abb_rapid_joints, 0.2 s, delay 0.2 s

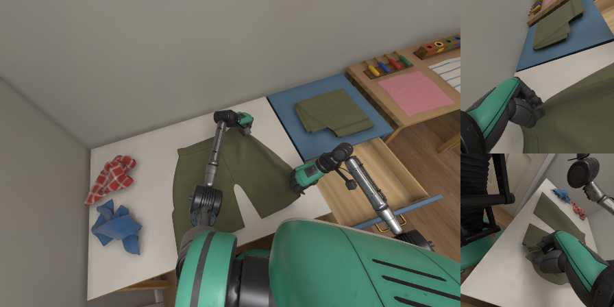R joints 32 22 -35 100 71 -98 -65, 383 -39 894, 0 0 -100, -39 92 0, 0, tips 17 50 121, 20 67 124, 4 61 125, -13 61 121, -27 63 109. L joints 48 15 -15 58 41 -68 -33, 650 205 877, 0 0 -100, -82 58 0, 0, tips 16 -32 123, 21 -47 125, 4 -46 125, -12 -47 122, -27 -49 109. Torso joints 308. Base. Camera 40 123 1714, 50 14 -86, 13 -99 -9
T_ROB_R: MoveAbsJ [31.9,21.6,-34.5,100.4,70.6,-97.5,-65.4], vmax, fine, tool0;
T_ROB_R: g_MoveTo 0.0;
T_ROB_R: Set_thumb [16.8,50.2,121.3];
T_ROB_R: Set_index [20.3,67.5,124.3];
T_ROB_R: Set_middle [4.4,61.3,125.0];
T_ROB_R: Set_ring [-12.6,60.7,121.3];
T_ROB_R: Set_little [-27.4,62.7,109.2];
T_ROB_L: MoveAbsJ [47.6,15.2,-14.8,58.4,41.0,-67.9,-33.2], vmax, fine, tool0;
T_ROB_L: g_MoveTo 0.0;
T_ROB_L: Set_thumb [15.9,-32.4,123.4];
T_ROB_L: Set_index [21.0,-47.0,124.5];
T_ROB_L: Set_middle [4.1,-46.2,124.8];
T_ROB_L: Set_ring [-12.4,-47.4,122.1];
T_ROB_L: Set_little [-27.1,-49.2,109.2];
Set_torso [308.1];
Set_base [0.0,0.0,0.0];

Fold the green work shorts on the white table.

T_ROB_R: MoveAbsJ [32.7,19.8,-34.7,103.5,71.4,-98.7,-60.8], vmax, fine, tool0;
T_ROB_R: Set_thumb [20.9,80.4,100.7];
T_ROB_R: Set_index [20.1,49.4,118.2];
T_ROB_R: Set_middle [4.8,49.2,119.9];
T_ROB_R: Set_ring [-12.5,61.1,121.3];
T_ROB_R: Set_little [-27.3,62.7,109.2];
T_ROB_L: MoveAbsJ [46.3,16.5,-13.6,60.6,42.9,-68.4,-35.1], vmax, fine, tool0;
T_ROB_L: Set_thumb [20.7,-71.0,104.2];
T_ROB_L: Set_index [17.6,-24.7,112.3];
T_ROB_L: Set_middle [4.9,-35.2,118.8];
T_ROB_L: Set_little [-27.1,-50.0,109.1];
Set_base [0.1,-0.1,0.0];
